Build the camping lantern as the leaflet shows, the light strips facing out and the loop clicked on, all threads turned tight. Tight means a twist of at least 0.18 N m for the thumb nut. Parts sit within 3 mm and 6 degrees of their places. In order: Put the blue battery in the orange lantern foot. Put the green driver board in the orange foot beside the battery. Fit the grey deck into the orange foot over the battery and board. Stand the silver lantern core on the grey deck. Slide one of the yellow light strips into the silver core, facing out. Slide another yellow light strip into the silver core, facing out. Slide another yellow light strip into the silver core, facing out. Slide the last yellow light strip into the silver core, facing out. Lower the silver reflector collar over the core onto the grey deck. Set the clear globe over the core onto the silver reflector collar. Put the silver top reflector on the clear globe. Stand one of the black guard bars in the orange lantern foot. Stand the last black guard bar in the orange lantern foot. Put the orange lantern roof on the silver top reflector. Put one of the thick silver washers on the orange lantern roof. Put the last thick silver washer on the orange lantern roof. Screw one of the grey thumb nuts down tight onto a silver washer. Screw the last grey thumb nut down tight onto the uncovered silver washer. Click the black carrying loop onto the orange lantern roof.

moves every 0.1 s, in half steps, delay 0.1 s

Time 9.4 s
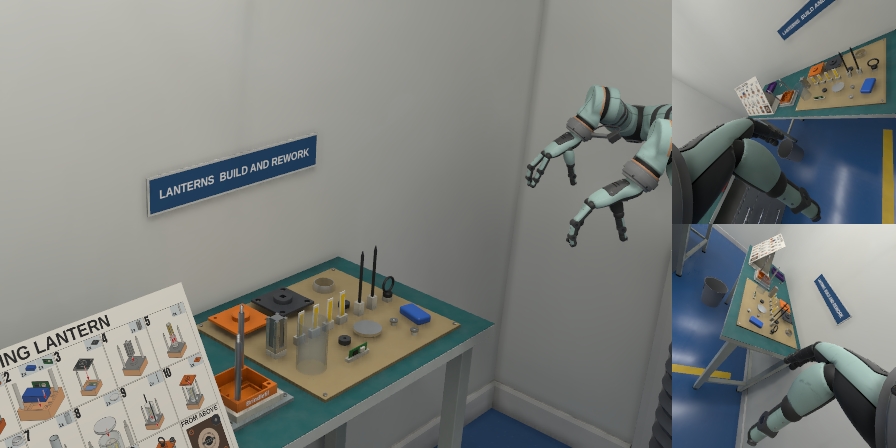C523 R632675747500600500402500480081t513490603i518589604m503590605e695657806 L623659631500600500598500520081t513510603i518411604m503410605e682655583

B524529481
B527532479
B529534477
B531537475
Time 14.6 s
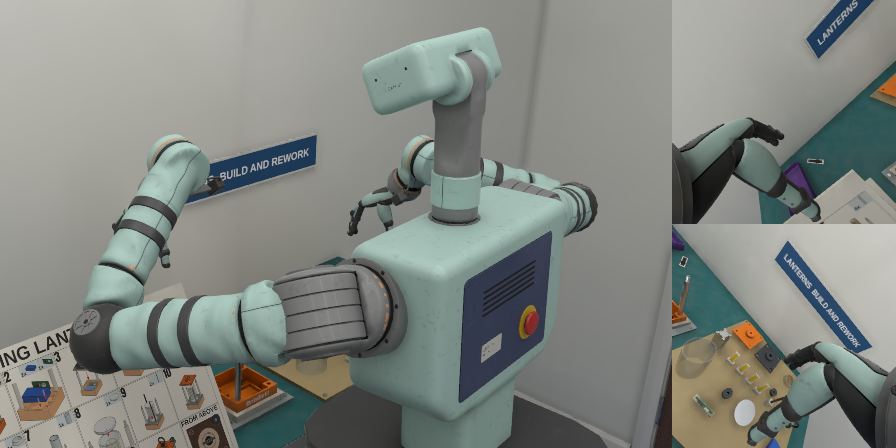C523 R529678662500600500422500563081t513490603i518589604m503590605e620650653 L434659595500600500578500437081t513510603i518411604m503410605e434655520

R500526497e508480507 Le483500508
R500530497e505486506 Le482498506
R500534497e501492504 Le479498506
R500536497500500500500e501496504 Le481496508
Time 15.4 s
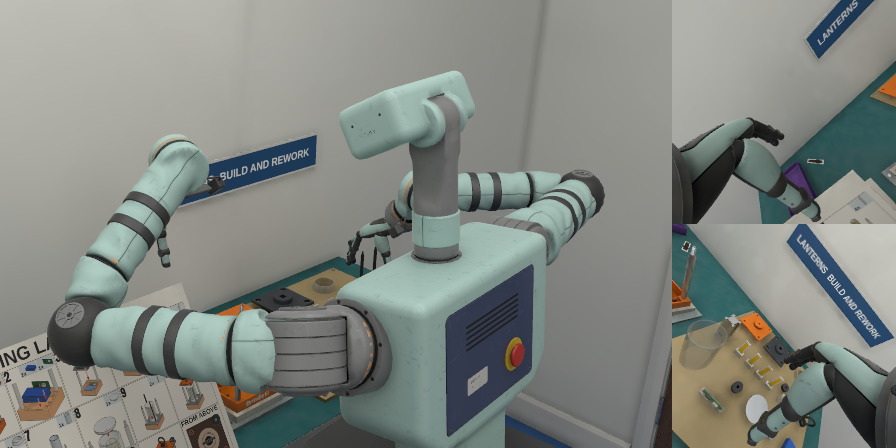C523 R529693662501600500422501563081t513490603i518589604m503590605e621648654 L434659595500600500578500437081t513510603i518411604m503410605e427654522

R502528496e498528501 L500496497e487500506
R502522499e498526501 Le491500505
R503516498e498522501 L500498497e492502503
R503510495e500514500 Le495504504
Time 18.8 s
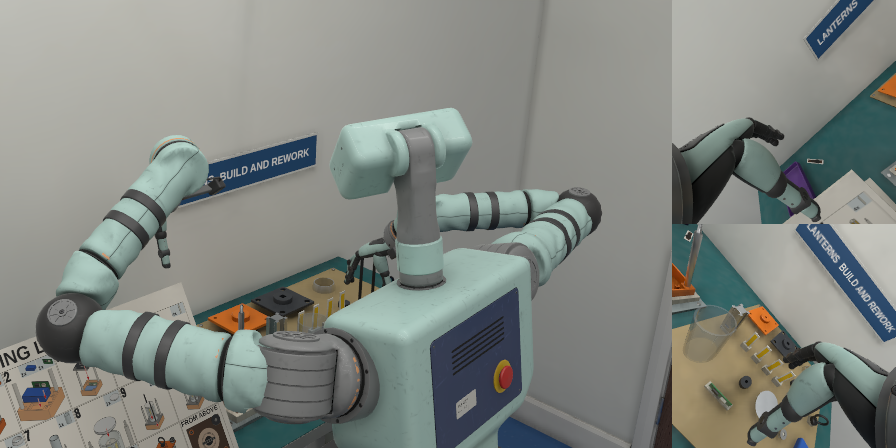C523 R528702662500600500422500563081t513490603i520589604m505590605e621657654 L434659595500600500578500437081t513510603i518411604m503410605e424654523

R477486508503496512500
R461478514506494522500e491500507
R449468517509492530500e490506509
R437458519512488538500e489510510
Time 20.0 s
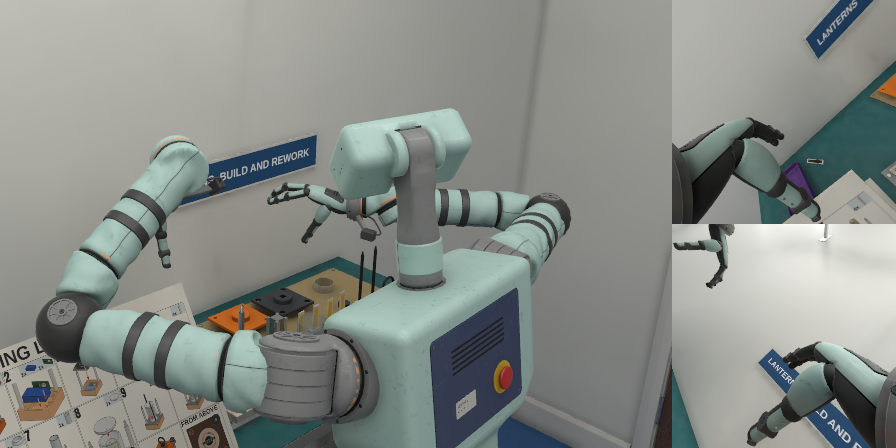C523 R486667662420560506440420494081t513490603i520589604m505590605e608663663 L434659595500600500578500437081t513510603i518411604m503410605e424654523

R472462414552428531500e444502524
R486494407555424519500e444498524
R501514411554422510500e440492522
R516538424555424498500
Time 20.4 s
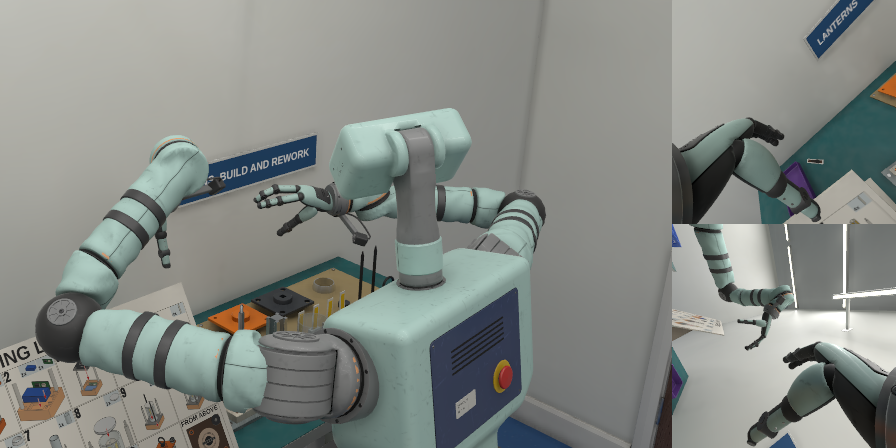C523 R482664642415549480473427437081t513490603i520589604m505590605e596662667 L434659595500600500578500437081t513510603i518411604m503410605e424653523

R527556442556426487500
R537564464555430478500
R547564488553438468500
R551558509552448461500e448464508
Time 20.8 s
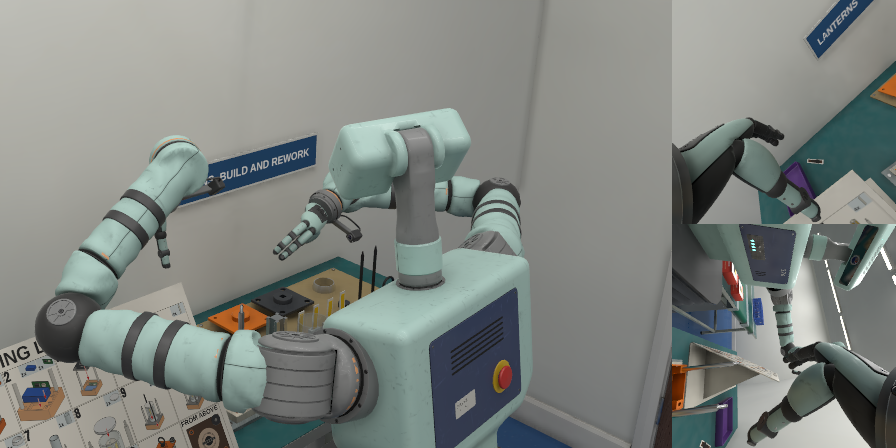C523 R490679634439571465507461408081t513490603i520589604m505590605e585657670 L434659595500600500578500437081t513510603i518411604m503410605e424653523

R550548526549456458500e452462505
R549532537543464456500e455462502
R545518541539474456500e461464500
R539506541535482460500e463470499
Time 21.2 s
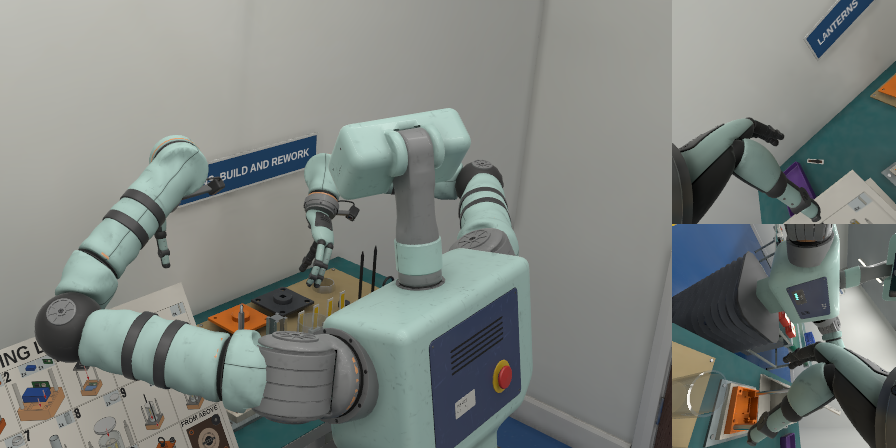C523 R502688643473594480525487404081t513490603i520589604m505590605e577649671 L434659595500600500578500437081t513510603i518411604m503410605e424653523

R534498537530488465500e470474498
R529492530524494469500e473474497
R523490523518496477500
R515490515513498484500
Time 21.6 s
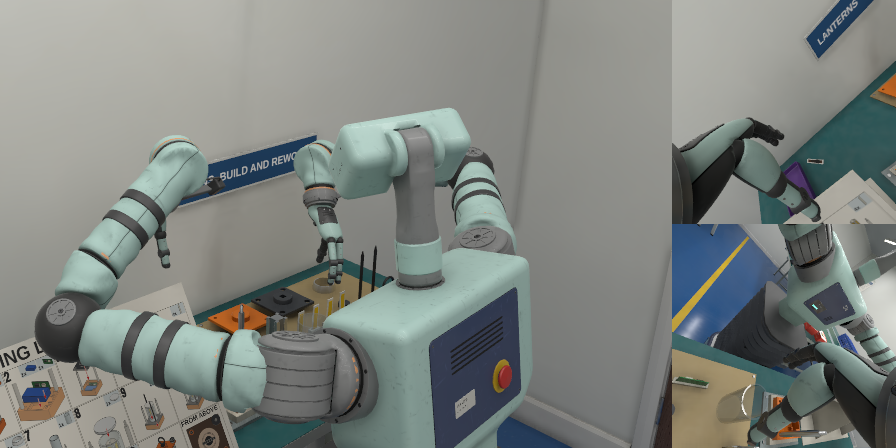C523 R509688651496600497529498404081t513490603i520589604m505590605e573643670 L434659595500600500578500437081t513510603i518411604m503410605e424653523

R508492508507500490500
hold
hold
hold
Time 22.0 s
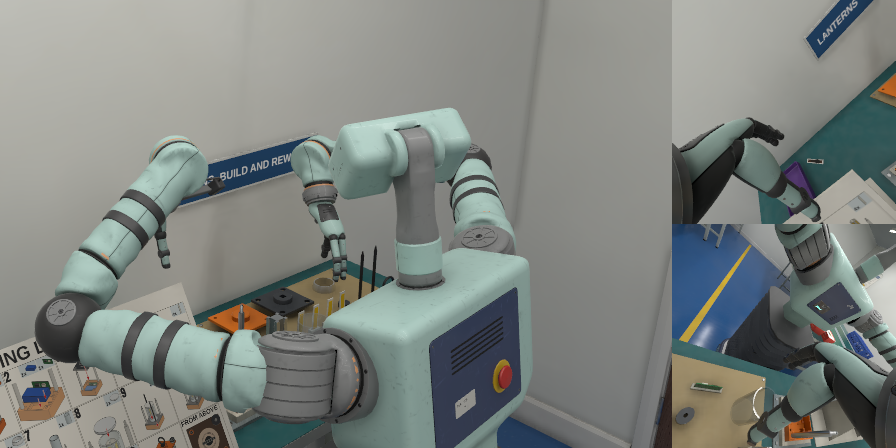C523 R510687652500600499529499404081t513490603i520589604m505590605e572642670 L434659595500600500578500437081t513510603i518411604m503410605e424653523

hold
hold
R502496496
R502494494
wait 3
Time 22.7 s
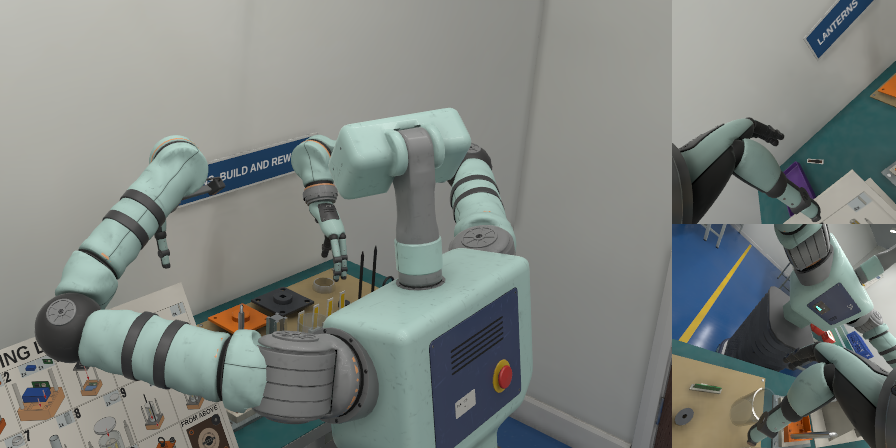C523 R510687652500600499529499404081t513490603i520589604m505590605e572642670 L434659595500600500578500437081t513510603i518411604m503410605e424653523

R512492507502510501500t500505501i500492501m500494500 L502478490502508501500t500495501i500505501m500506500
R526488520502524501500t500511501i500486501m500489500 L502460479503518503500t500489501i500511501m500511500e496482479
R545496537500538500500t500512501i500486501m500488500 L506456457507538505500t500489501i500512501m500512500e491498455
R558506551500548500500t500512500i500489500m500488500 L509460434508560506500t500488500i500511500m500512500
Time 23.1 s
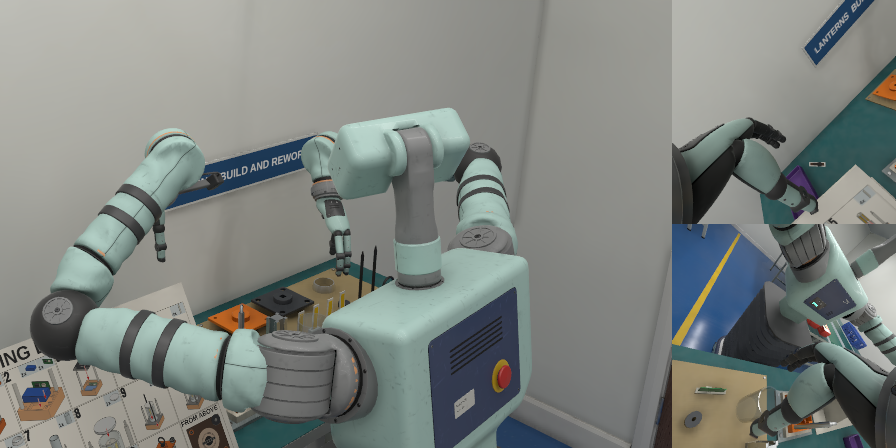C523 R515686657500600500512500401067t513499605i520576606m505580605e581642669 L434653591498600502567503426068t513501605i518421606m503420605e422652517

R566516559500552500500t500510500i500496500m500490500 L511474420510570507500t500489500i500511500m500512500
R568524560500552500500t500505500i500497500m500495500 L507492414513572506500t500489500i500511500m500512500e499590452
R565530561500550500500i501500500m500499500 L505508417512570503500t500488500i500511500m500512500e507598464
R565534561501550498500t500510499i500494499m500496499 L504520425510564502500t500489500i500512500m500512500e513590471
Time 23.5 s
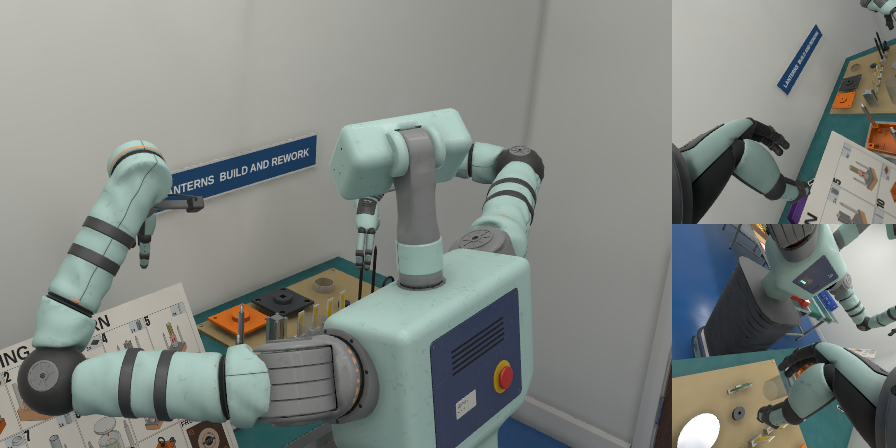C523 R530691671499600500473499404052t513507605i520571606m505572605e599641664 L436650573498599514519514403041t513488605i518435606m504435605e422669506

R565538561501548498500t500501500i500499500m500498500 L503526447506546501500t500490500i500513500m500512500
R566540559502546501500t500509500i499496500m500494500 L503526468503528499500t500490500i500512500m500512500
R565544556502546501500t500497500i500501500m500500501 L502518486500514500500t500490500i500507500m500506500e507522483
R561548555503546499500i500501500m500501500 L502510494t500496500i500504500m500504500e503508484
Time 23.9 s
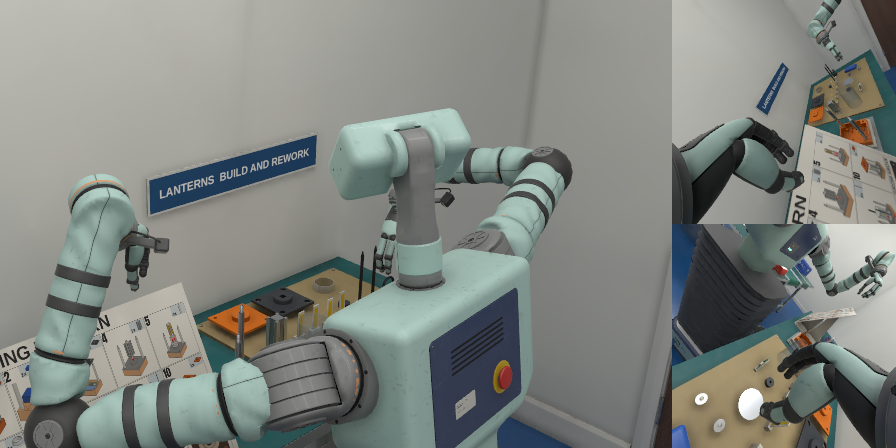C523 R544701684499600500440499420041t513514605i520568605m505567605e609639658 L436656566501598518495518402015t513476605i518448606m504448606e424680501

R557556551501544498500 L502504496t500495500e501504492
R550562546500540500500 Lt500495498i500505498m500503499e500504500
R538564534502532501500 Lt500497500i500500499m500501500
R525562522503520499500 Li500499500
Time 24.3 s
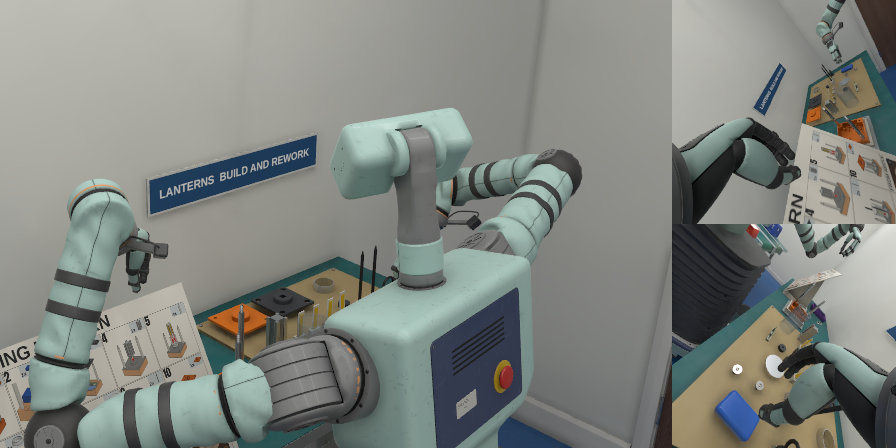C523 R555715695499600500419499442048t513509604i520569605m505569605e611640658 L437657566501598517495517402007t513471604i518452605m504451605e425680500

R513546510
R502530501502502501500
R502516496 L500498496
R500508496
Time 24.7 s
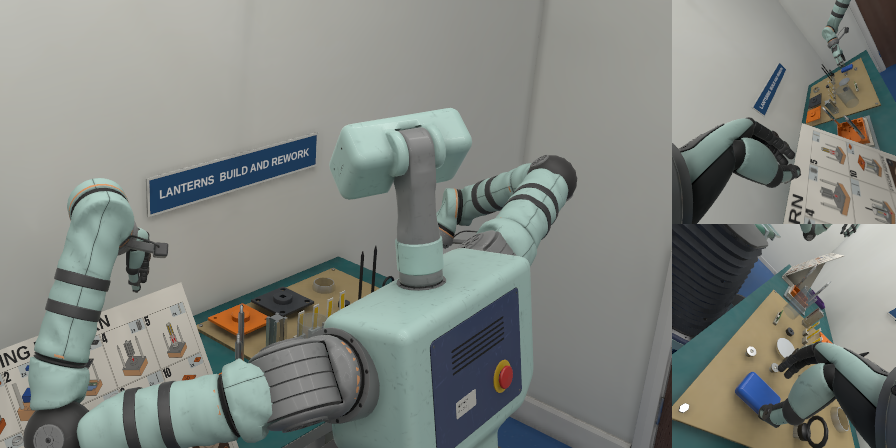C523 R557724696500600500416500445048t513509604i520569605m505569605e609643659 L436657566501599517495517402009t513471605i518450605m504450606e425680500

hold
hold
R501496498
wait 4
L502496496
L502496494
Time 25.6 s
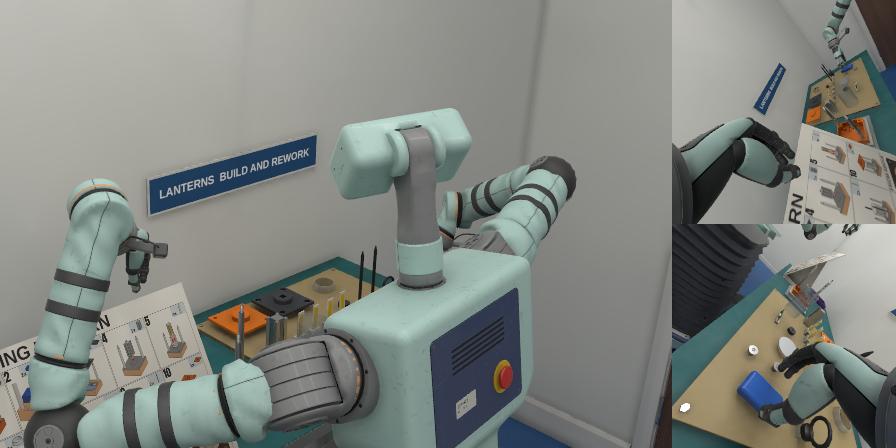C523 R557725696500600501417500445048t513509604i520569605m505569605e609643659 L436657566501599517495517402009t513471605i518450605m504450606e425680500

hold
hold
hold
R498514499
R497528501498500499500
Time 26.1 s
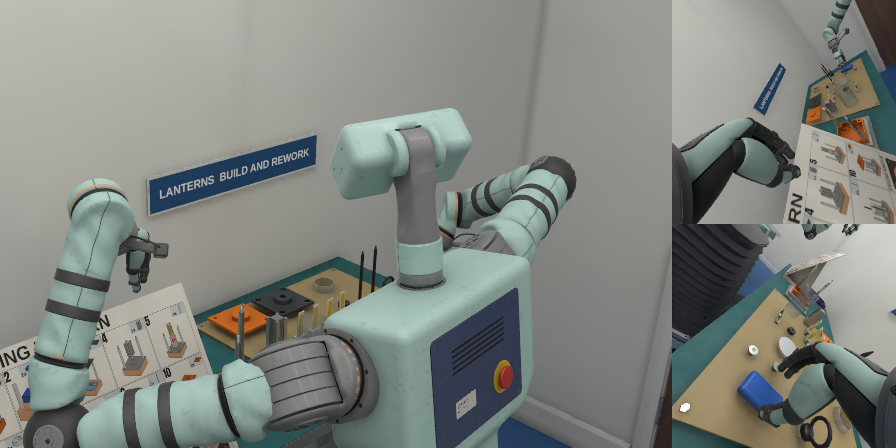C523 R557725696500600501417500445048t513509604i520569605m505569605e609643659 L437657565501599517495517402009t513471605i518450605m504450606e425680500

R500530500
R501526498
R499516497
R501508498 L500496496
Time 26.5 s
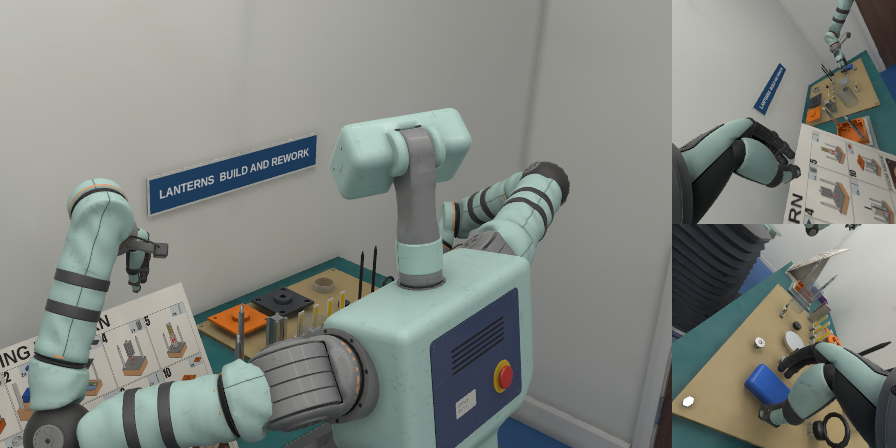C523 R556732697500600499417500445048t513509604i520569605m505569605e607647662 L437657566501599517495517402009t513471605i518450605m504450606e425680500

hold
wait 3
Rt500503500i500497500m500497500
Rt500505500i500495500m500495500
Rt500505500m500495500
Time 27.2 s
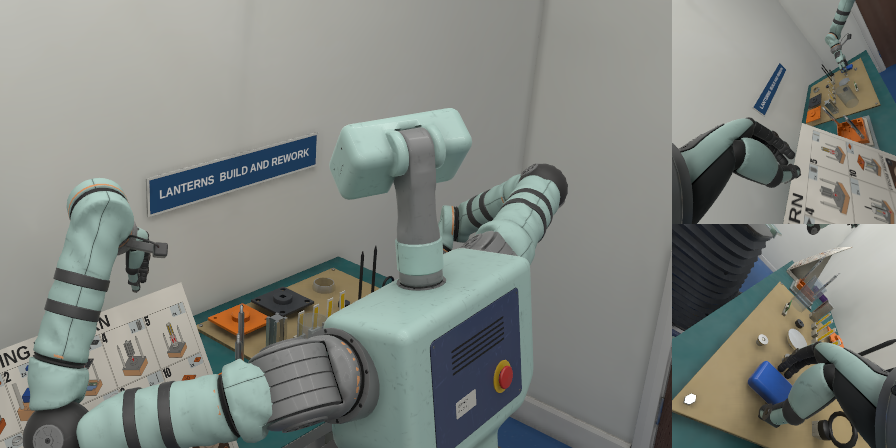C523 R556733697500600500417500445045t513510604i520568605m505568605e606648662 L436656565501599517495517402009t513471605i518450605m504450606e424680500

Rt500505500i500495500m500495500
Rt500504500i500495500m500495500
Rt500504500i500495500m500495500
Rt500499500i500499500m500499500
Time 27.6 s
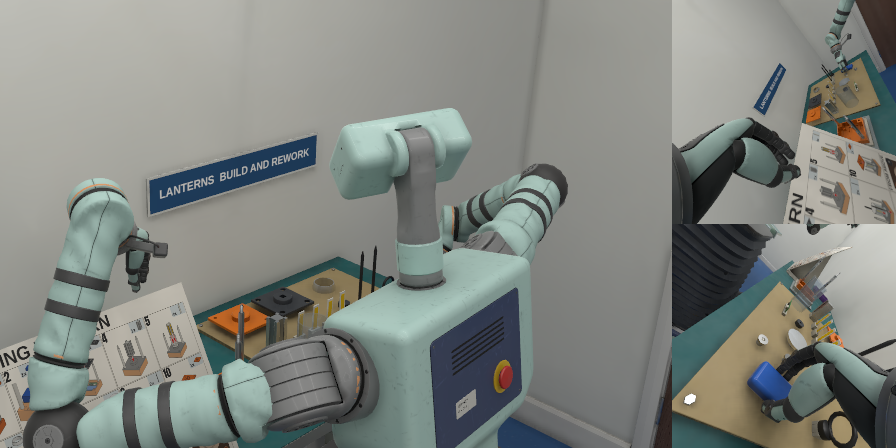C523 R556733697500600500417500445035t513515604i520562606m505562605e606648662 L436656565501599517495517402009t513471605i518450605m504450606e424680500

Rt500507499i500497499m500498499
Rt501515497i499494498m500495498
Rt501520495i499491498m500492497
hold
R500496496i499490498m500491497
Rt502518496
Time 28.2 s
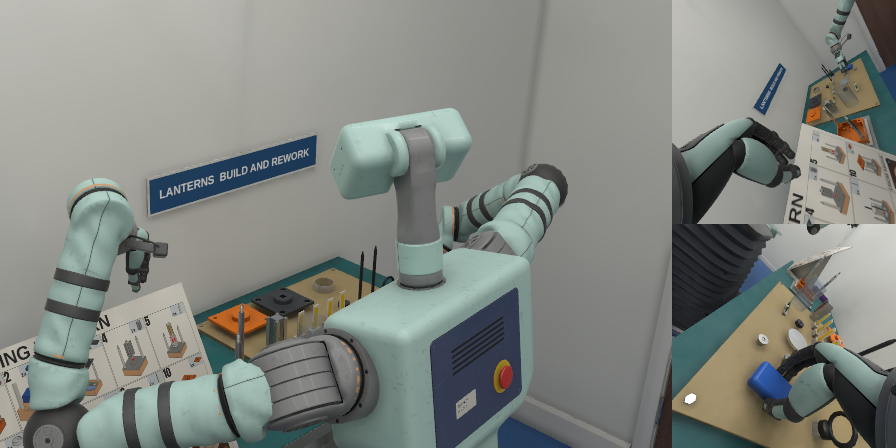C523 R556733697500600500417500445032t513517604i520561605m506562605e606648662 L436656565501599517495517402009t513471605i518450605m504450606e424680500

hold
R501496498
hold
R501488498
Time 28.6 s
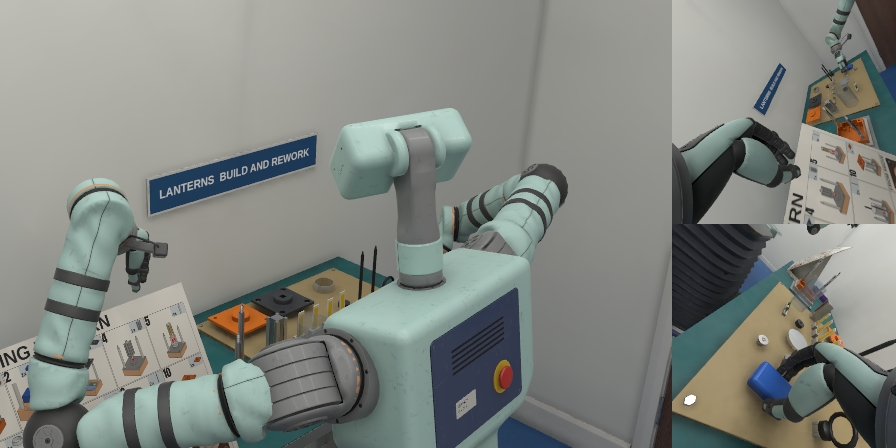C523 R556733697500600500417500445032t513517604i520561605m506561605e607648662 L436656565501599517495517402009t513471605i518450605m504450606e424680500

R501480498500498500500
R500470496500492500500
R498460490500482500500
R493450482500460500500
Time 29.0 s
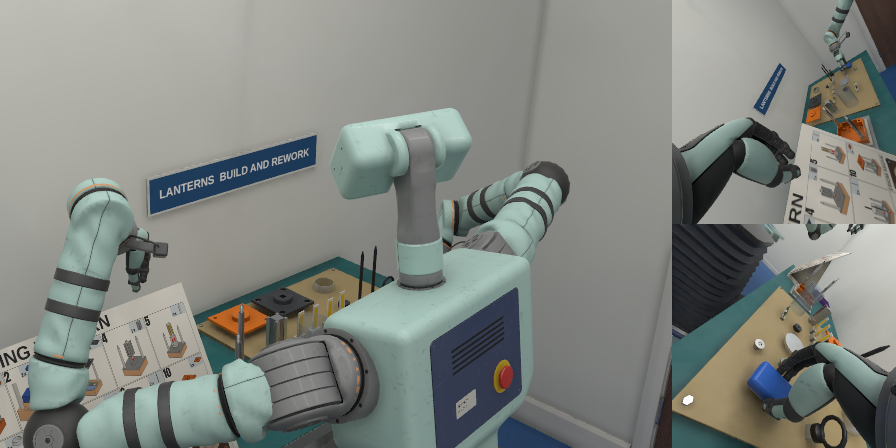C523 R556727696500600500421500439032t513517604i520561605m506561605e607646661 L437656565501599517495517402009t513471605i518450605m504450606e424680500

R488446473500438500500
R482448466500428500500
R478454460500426500500
R473460456500426500500
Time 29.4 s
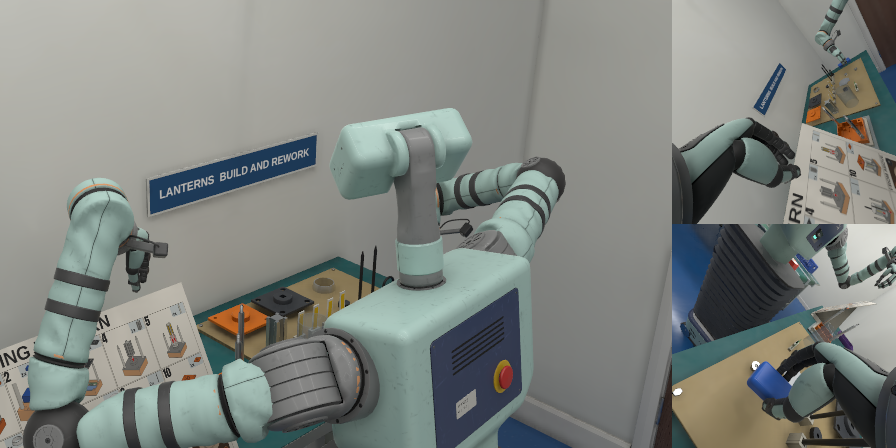C523 R553717690500600500460500408032t513517604i520561605m506561605e604645663 L436656566501599517495517402009t513471605i518450605m504450606e424680500

R471464452501424498500e462498516
R467466451501424498500
R466470448498424499500
R464474447498426499500
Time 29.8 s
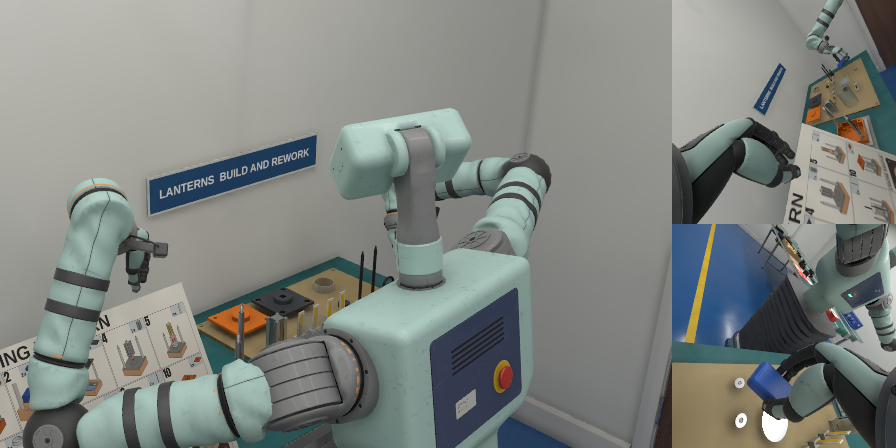C523 R546710679500600501517500401032t513517604i520561605m506561605e597644665 L436656565501599517495517402009t513471605i518450605m504450606e424680500

R465476446500426500500
R463478445500426500500
R463480445498426499500
R461482444498426499500
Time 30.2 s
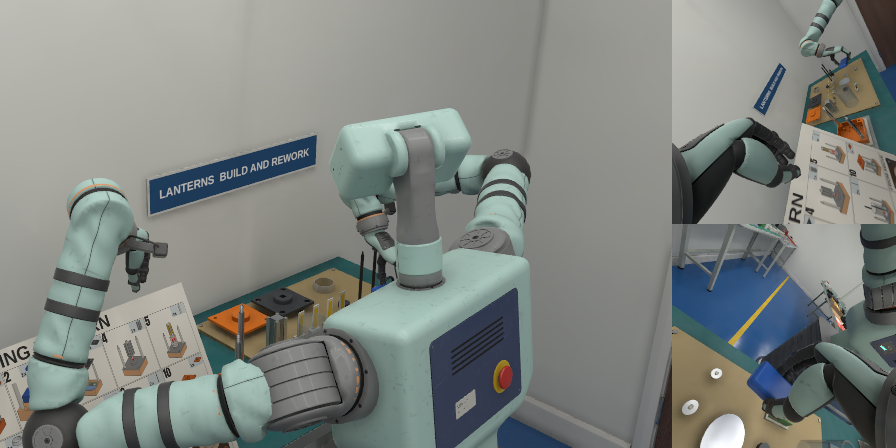C523 R537706668500600500568500426032t513517604i520561605m506561605e587644668 L436656565501599517495517402009t513471605i518450605m504450606e424680500

R461484444500426500500
R461486444500426500500
R459486443498426499500
R459486443498428499500e425476498
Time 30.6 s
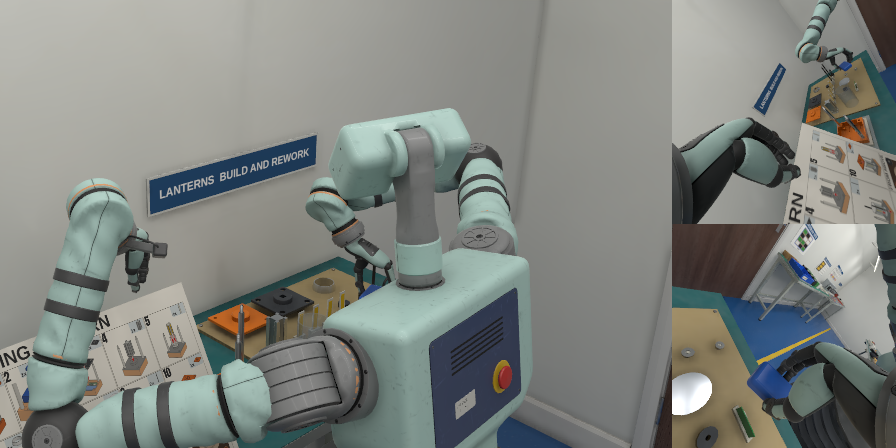C523 R528704656500600500597500476032t513517604i520561605m506561605e573641670 L436656565501599517495517402009t513471605i518450605m504450606e424680500

R458488445499428502500
R458490445499428502500
R458492445500426500500
R457492444500426500500
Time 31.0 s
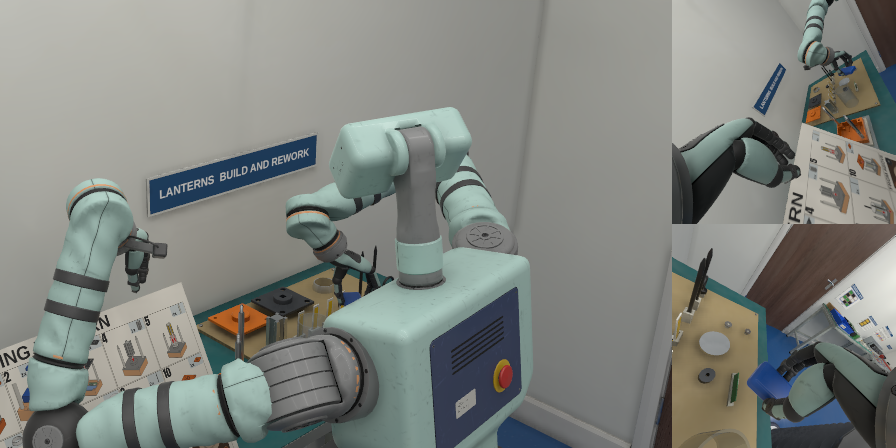C523 R518702644500600501595500532032t513517604i520561605m506561605e556636667 L436656565501599517495517402009t513471605i518450605m504450606e425680500

R456492446497428501500
R455496448497428501500
R455498448500426500500
R455500448500426500500
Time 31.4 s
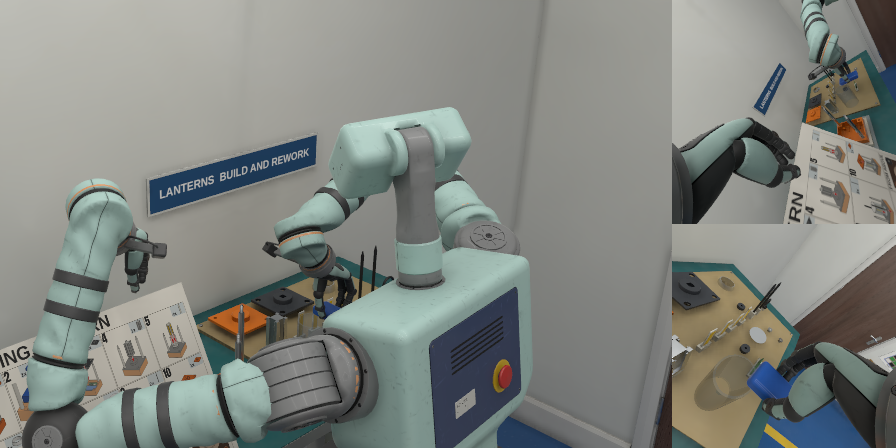C523 R508702632501600500562499578032t513517604i520561605m506561605e540630660 L436656565501599517495517402009t513471605i518450605m504450606e425680500

R452502449499426502500
R451506453499426502500
R449510456497428501500e462500473
R448516458497428501500e469504480
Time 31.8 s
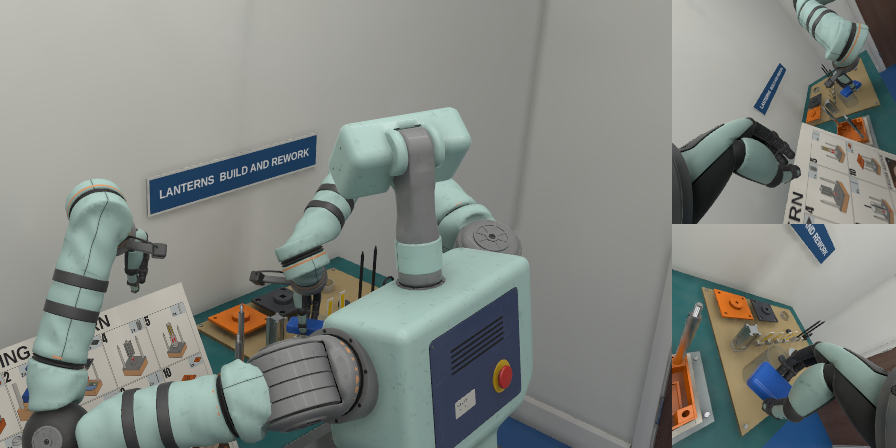C523 R496704621501600500510500599032t513517604i520561605m506561605e529628652 L436656565501599517495517402009t513471605i518450605m504450606e424680500

R447520462499426502500e475508487
R443526466499426502500
R443534471497428501500
R446540479497434501500
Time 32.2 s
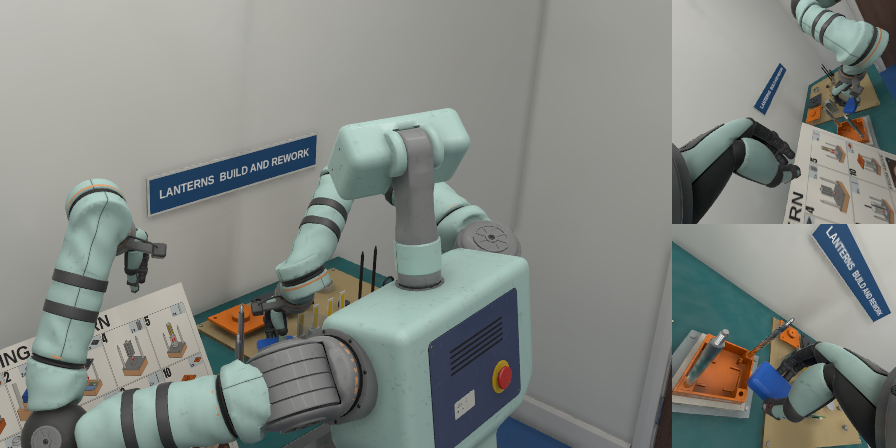C523 R485709614501600501461500592032t513517604i520561605m506561605e525629649 L436656565501599517495517402009t513471605i518450605m504450606e424680500

R451542487499444502500
R459538495498458504500
R469532502497472503500
R481526505
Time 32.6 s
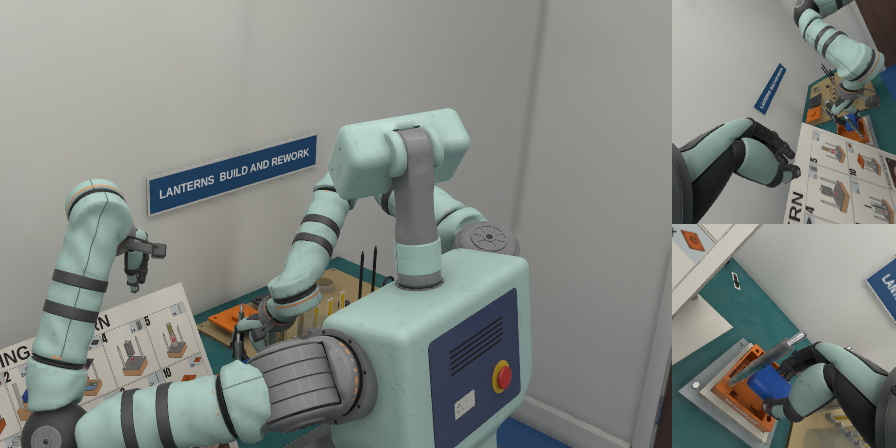C523 R474720611501600500427500569032t513517604i520561605m506561605e522637650 L436657565501599517495517402009t513471605i518450605m504450606e424680500

R487522505499498502500
R495516502
R500510500
hold
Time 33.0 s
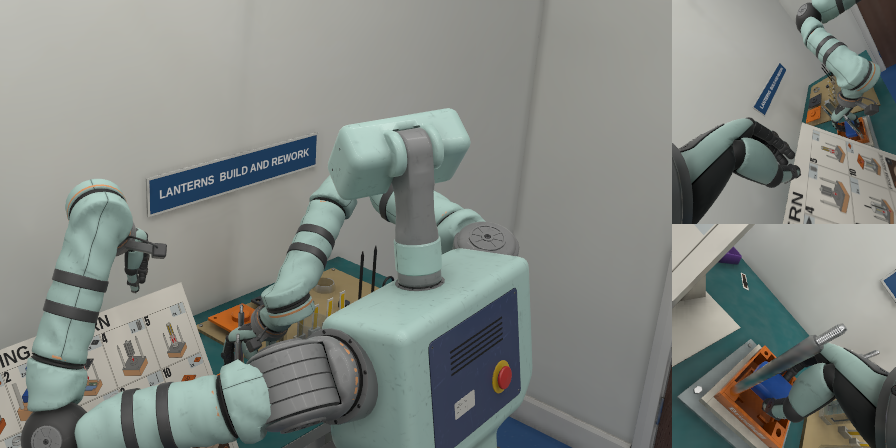C523 R472724611500600500427500568032t513517604i520561605m506561605e521640650 L436656565501598517495517402009t513471605i518450605m504450606e424680500

hold
hold
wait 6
R503498503
hold
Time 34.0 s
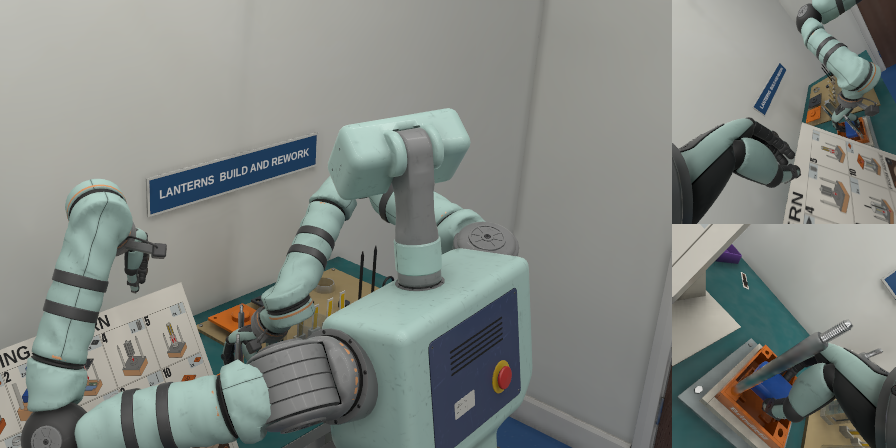C523 R472724612500600500427500568032t513517604i520561605m506561605e521640650 L436656565501598517495517402009t513471605i518450605m504450606e424680500

R504496502
hold
hold
R503500499
R504504502499500502500
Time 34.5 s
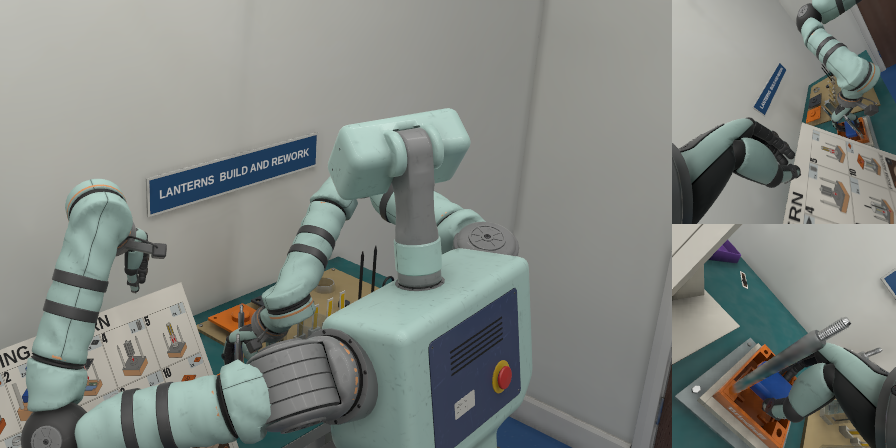C523 R472724612500600500427500568032t513517604i520561605m506561605e521640650 L436656565501598517495517402009t513471605i518450605m504450606e424680500

R504508502
R503510499
R503510499
R502512501
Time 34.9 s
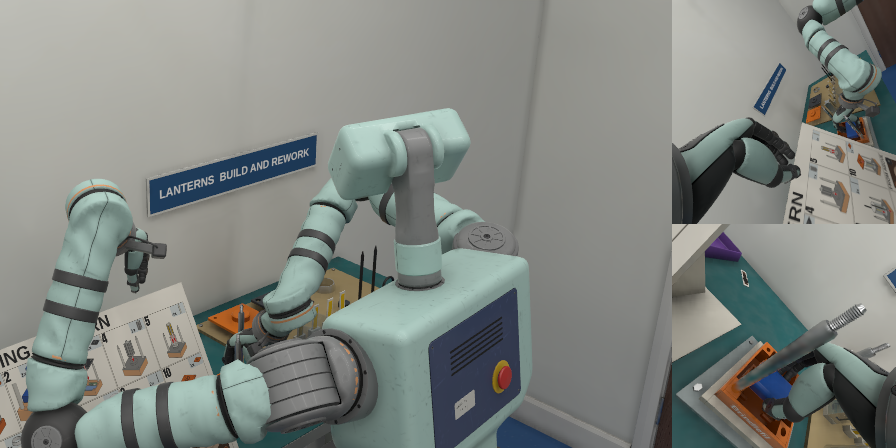C523 R472727612499600500427500568032t513517604i520561605m506561605e521643651 L436656565501599517495517402009t513471605i518450605m504450606e424680500

R502512501
R502512501
R504512500
R504510500
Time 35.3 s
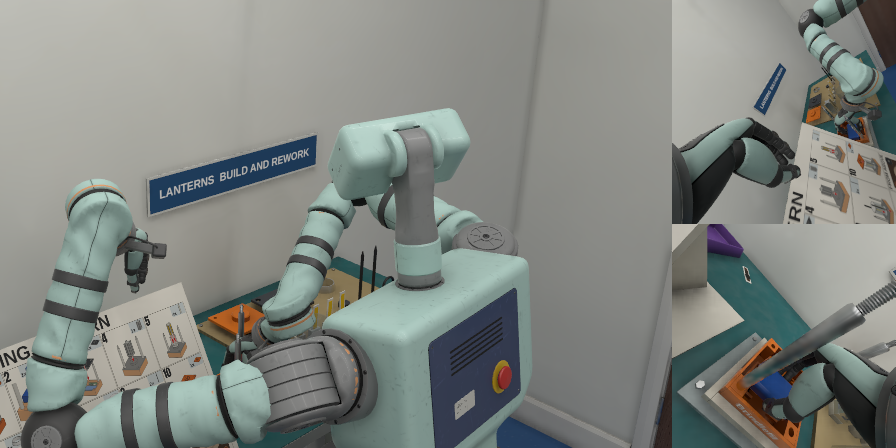C523 R472730612500600500427500568032t513517604i520561605m506561605e520645650 L436656565501598517495517402009t513471605i518450605m504450606e424680500

R503508499
R502506501t501519495i500491498m499491498
R502506501
Re495502496
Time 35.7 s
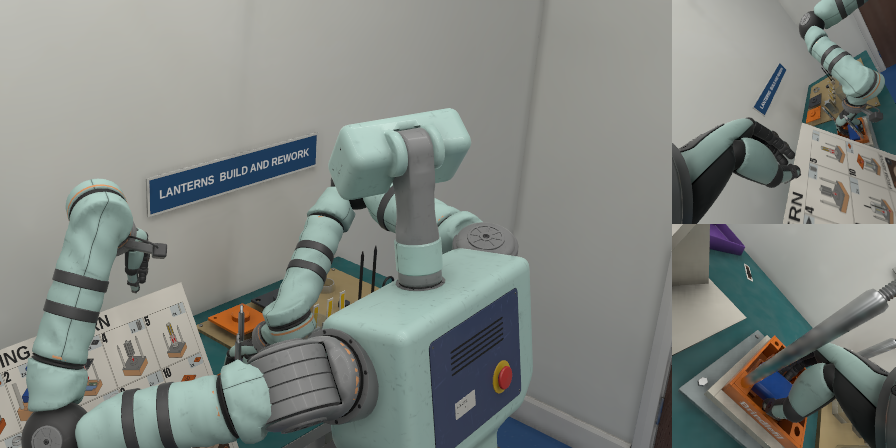C523 R472731612499600500427500568032t513517604i520561605m505561604e519646650 L436656565501598517495517402009t513471605i518450605m504450606e424680500

hold
hold
R502498501
hold
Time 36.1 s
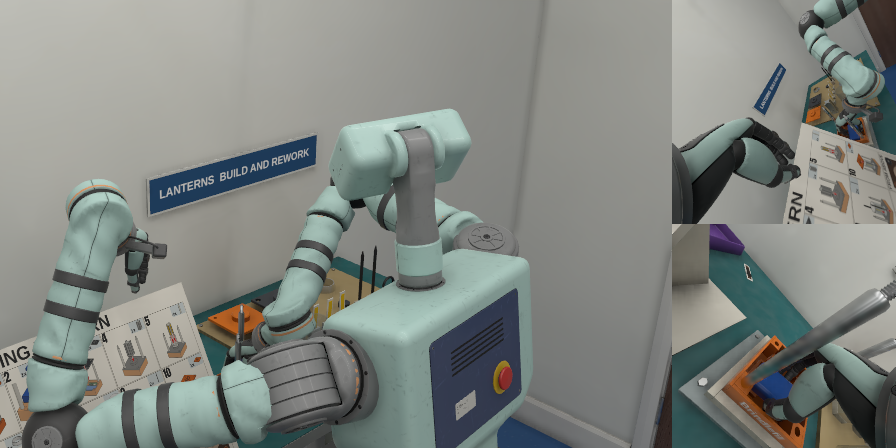C523 R472731612499600500427500568032t513517604i520561605m505561604e519645650 L436656565501598517495517402009t513471605i518450605m504450606e424680500

hold
hold
R503496499
hold
R502498501
